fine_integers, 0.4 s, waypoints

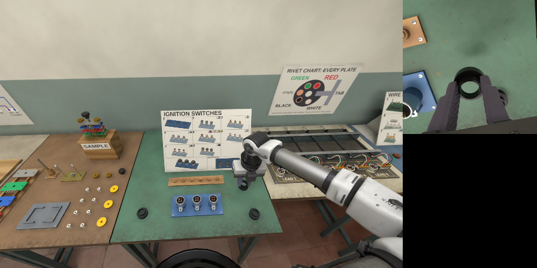R 612 -193 98, 1 -1 -100, 0 -100 1, 27. Base. Camera 254 -4 684, 75 -4 -66, -5 -100 0
61203,-19298,9768,31363,-36,141,2696,0,0,0

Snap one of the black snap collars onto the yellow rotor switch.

59116,-9973,10225,31424,-52,305,1913,78,-8,0
